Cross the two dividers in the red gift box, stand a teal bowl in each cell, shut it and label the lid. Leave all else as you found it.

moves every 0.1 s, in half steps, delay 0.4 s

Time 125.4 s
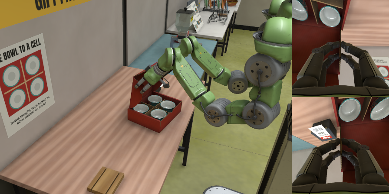C530 R522655576451578539435497424000t519495646i518508646m482507646r482495646e617647541 L495655532443578526461503408000t519505646i518493645m482493646r482505646e577646469

R542550477529488536500 L538550470518512545500
R536548483531484529500 L531546475514514540500
R528542489526486522500 L521538481508514531500
R519530493519490514500 L515526488504512522500
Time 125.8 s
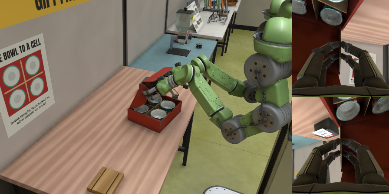C530 R530661570438556555429489431000t519495646i518508646m482507646r482495645e635657537 L504661528424556531470512405000t519505646i518493646m482493646r482505646e593656456

L508514493501506513500
L504504499
hold
hold
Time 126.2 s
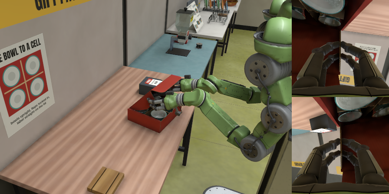C530 R536669568424532556438489422000t519495646i518508646m482507646r482495646e658661538 L509669524416533543459511410000t519505646i518493646m482494646r482506646e608661438

Rt500516491i500476486m500477487r500523487
R504504499t500503498i500495498m500496498r500504498
Rt500499500i500501500m500501500r500499500
Rt500499500m500501500
R502504499t500499500i500502500m500501500r500499500
Rt500499499i500502499m500502499r500499499
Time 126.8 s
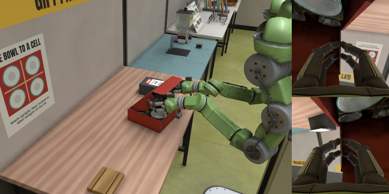C530 R536669567423529556439490421000t519495646i518508646m482507646r482495646e661661538 L509670523415529544457510410000t519505646i518493646m482494646r482506646e610661435

Rt500493499i500507500m500507500r500493499
Rt500486499i500513500m500513500r500485499
Rt500480499i500517501m500517501r500480500
Rt500481499r500485501
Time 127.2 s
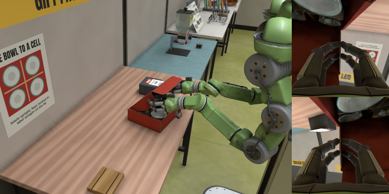C530 R536670567423529556439490421002t519491647i518509646m482509646r482492647e661661538 L509670523415530544457510410000t519505646i518493646m482494646r482506646e610661435

Rt500492500r500493500
R502498499500498500500t500501501r500498500
R509498496
R527500487t500503501i500501500m500501500
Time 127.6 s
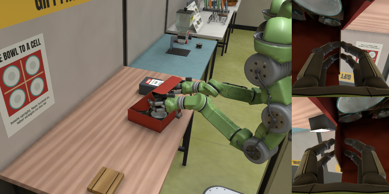C530 R536670567423530556439490421029t519476646i518521646m482521646r482478646e661661538 L509670523415530544457510410000t519505646i518493645m482493646r482506646e610661435

R544502476
R558500466t500501500
R566496461504500494500
R570482455514500475500
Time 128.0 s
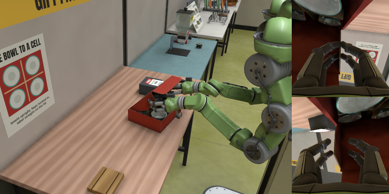C530 R537670567422530556440491421043t519470646i518528647m482528647r482471646e662661538 L509670523415530544457510410000t519505646i518493645m482493646r482506646e610661435

R573468450524500456500
R576460442531500443500
R572458442532494434500
R555456444526486430500
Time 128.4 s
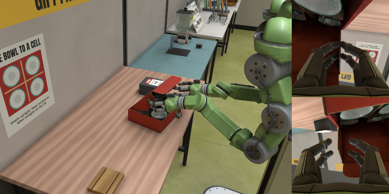C530 R548670560423530556440492421042t519471647i518529647m482529647r482471646e671658544 L509670523415530544457510410000t519505646i518493645m482493646r482506646e610661435

R531456453519478428500
R501456463516474427500
R470456473513466428500
R445458485507458435500
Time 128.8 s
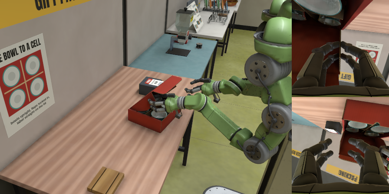C530 R564663550436545562445530422042t519471647i518529647m482529647r482471646e665654553 L510670523415530544457510410000t519505646i518493645m482493646r482506646e610661435

R424460493500450440500
R408464502498444445500e394456454
R398464508494440451500e377462467
R394464510491434461500e377466482 Le500504500
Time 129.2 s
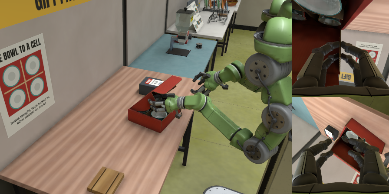C530 R565655542453566558484559421042t519471647i518529647m482529647r482471646e652647543 L510670523415530544457510410000t519505646i518493645m482493646r482506646e610661436

R397466511489434468500e388458499 Le500510500
R411472509490440474500
R431482506491452482500
R458504504494468491500
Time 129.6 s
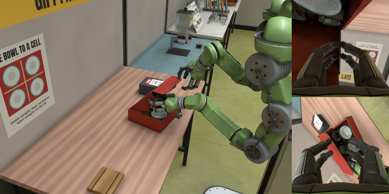C530 R547648541465584542538553424042t519471647i518529647m482529647r482471646e631637533 L509670523415530544457509410000t519505646i518493645m482493646r482506646e610661436

R479522502497484497500 Lt500475484m500537474r500463472
R494532500
R500528500
R502516499
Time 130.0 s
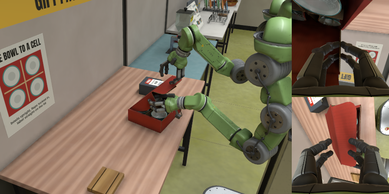C530 R529643542471593522575536445042t519471647i518529647m482529647r482471646e610628534 L509670523415530544457509410000t519505646i518493645m482493646r482506646e610662435

R503506501
hold
hold
Ri500501500m500501500
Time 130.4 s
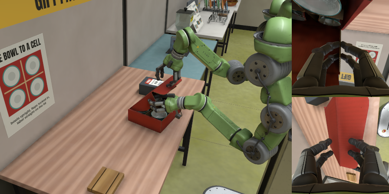C530 R526648542471594518579534450042t519471647i518529647m482529646r482471646e609631535 L510670523415530544457509410000t519505646i518493645m482493646r482506646e610662435

Lt500485492i500522488m500522488r500477487
Lt500499499i500502499m500502499r500497499
Lt500501500i500499500m500499500r500501500
Lt500501500i500499500m500499500r500501500
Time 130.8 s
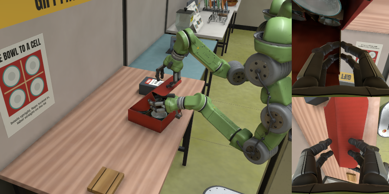C530 R526649542471594518579534450042t519471647i518528646m482528646r482471646e609631535 L510670523415530544457509410000t519506646i518493645m482493646r482506646e610662435

Ri500502501m500502501 Lt500501500i500498500m500499500r500501500
Lt500502500i500498500m500498500r500501500
Lt500508500i500492501m500492500r500509500
Lt500515500i500486501m500487500r500517499
Lt500522499i500482500m500482500r500521499
Lt500525498i500481500m500477499r500519500
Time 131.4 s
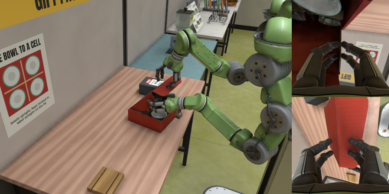C530 R526649542471594518579534450042t519471647i518528646m482528646r482471646e609631535 L510670523415530544457509410001t519509646i518491646m482491646r482508647e610662435

Lt500518499i500481500m500473498r500517500
Lt500510501i500484500m500473498r500514501
Li500490500m500479498
hold
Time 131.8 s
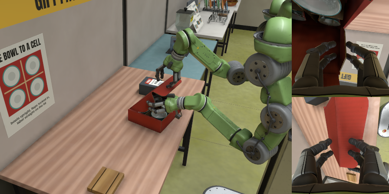C530 R526649542471594518579534450042t519471647i518529647m482529647r482471646e609631535 L509670523415530544457509410030t519525646i518479647m482479646r482523646e610662436

Rm500501500 L510498494m500495499
Ri500501500 L528500483t500499500m500501500
L546500469m500505501
L557500460m500511502
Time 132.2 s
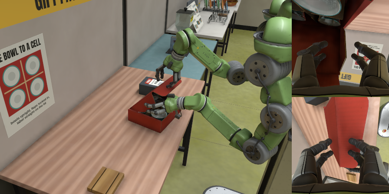C530 R526649542471594518579534450042t519471647i518529647m482529647r482471646e609631535 L509670523415530544457509410069t519543646i518459647m482448645r482541647e610662436

L548502447500492500500m500511502
L520502432500476500500
L485500424501464502500
L450498427501458502500
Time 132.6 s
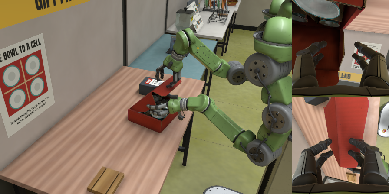C530 R526649542471594518579534450042t519471647i518529647m482529647r482471646e609631535 L514670520415530544457509410070t519543647i518457647m482445644r482543647e613661431

L423494442498460501500m500501500
L404492463492466497500
L395490490479480491500
L393486518461502483500
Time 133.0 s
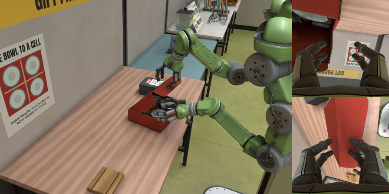C530 R526649542471594518579534450042t519471647i518529647m482529647r482471646e609631535 L519671506410530532470509405070t519543647i518457647m482456646r482543647e617658422

Rm500499500 L396482541446522476500
L399478555442532473500
R502500499 L401478560445536474500
L402478562447542476500
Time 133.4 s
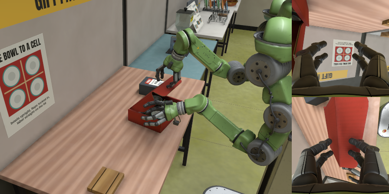C530 R526649542471594518579534450043t519471647i518530647m482530647r482471646e609631535 L500670497406533509492504400070t519543647i518457647m482456646r482543647e611662436

Ri500499500 L405482565449548475500
L411486568449554475500
L425494571453560478500
L441506573458566480500
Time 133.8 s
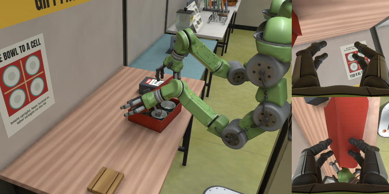C530 R526649542471594518579534450043t519471647i518530647m482529647r482471646e609631534 L479667507415552510471469410070t519543647i518457647m482456646r482543647e590659456

L463520575463570482500
L488534578466572485500
R504504499 L512548579471572488500
R509514494499498498500 L533558579477572492500
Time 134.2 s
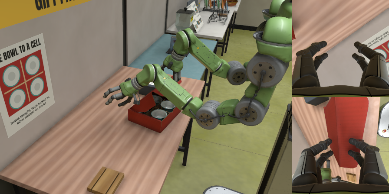C530 R526649542471594518579534450042t519471647i518529647m482529647r482471646e609631534 L461666522430570516436449443070t519543647i518457647m482456646r482543647e566647470

R513524490499498496500m500501500 L544560573485570495500
R515530490496498495500 L545554564488562498500
R513530490496500495500 L540542553493546498500
R510530494i500501500 L538528541495526498500
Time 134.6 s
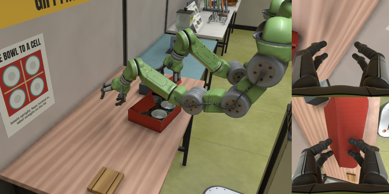C530 R526649542471594518579534450042t519471647i518529647m482528647r482471646e609631534 L457673538450582527414449495070t519543647i518457647m482456646r482543647e552636479

R509530494499500496500e507510502 L535516529
R509530494498500494500m500501500e507506502 L533508524e516512509
R507522497i500501500 L528504517
R504514499
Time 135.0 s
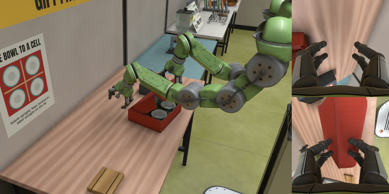C530 R528654540474595516581531450041t519471647i518528646m482528646r482471646e611634534 L466685552466586537419453536070t519543647i518457647m482456646r482543647e550635483

Rm500501501 L507502502
Li500495499
hold
R500506500 Li500494499
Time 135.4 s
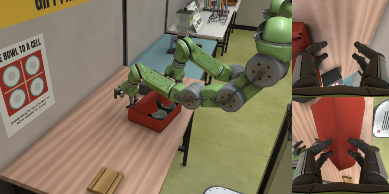C530 R530660539477596515582527449042t519471647i518529646m482529646r482471646e613635534 L472687557468587537421454540067t519543647i518460647m482456646r482543647e553636485

R498518501501500502500 Li500493500
R499528503501500504500
R499532503m500499500 Li500492500
R499532503504500505500i500499500
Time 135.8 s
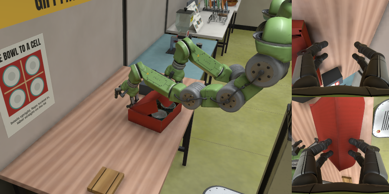C530 R530661539477596515582527449042t519471647i518529646m482530647r482471646e613636534 L473687558468587537421454540066t519543647i518461646m482456646r482543647e553636486

R497532503505498507500m500498500 Li500492499
R501534502506500509500i500498501m500497500
R504534500508500514500i500497501m500496500 Li500491499
R508534499511500517500
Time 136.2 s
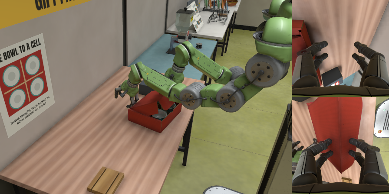C530 R530665539476596515582528449043t519471647i518530646m482531647r482471646e614639535 L473687558468587538421454540067t519543647i518459647m482456646r482543647e553636486

R509534496512500519500i500496500m500495499
R511532496513500521500i500495500 Li500490499
R513528495512500519500m500494500
R511520496510500515500m500495500
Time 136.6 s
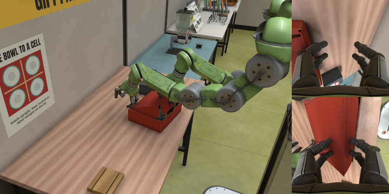C530 R530672539471594518580534451045t519471647i518531647m482532647r482471646e618645534 L473687558468587538421454540067t519543647i518459647m482456646r482543647e553636486

R506510498i500496500 Li500489499
Ri500497500m500496499
R499500503
Ri500498500
